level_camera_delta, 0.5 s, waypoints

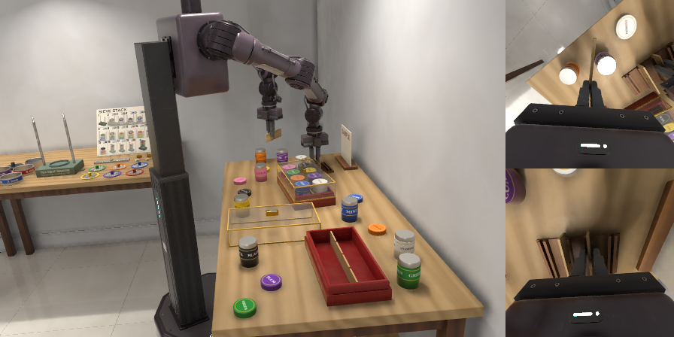R 233 574 1678, 0 100 -1, 99 0 16, 14. L 50 468 1785, 0 100 -1, 79 0 -62, 3. Base. Camera 613, -2 33 94, 100 7 0

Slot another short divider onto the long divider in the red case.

R500480500500502500487 L509500494500500500497 B500500500
